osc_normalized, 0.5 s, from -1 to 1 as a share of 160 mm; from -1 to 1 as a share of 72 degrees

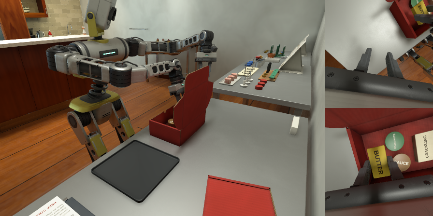R 468 140 898, 34 -1 -94, -2 -100 0, 39. L 478 351 1011, 13 -23 -97, -77 -63 4, 35. Base. Camera 904 -662 1301, -53 74 -42, 82 57 -1

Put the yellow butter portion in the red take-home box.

[0.002, 0.013, -0.374, 0.000, 0.000, 0.000, 0.33, 0.000, 0.000, 0.000, 0.000, 0.000, 0.000, 0.36, 0.000, 0.000, 0.000]
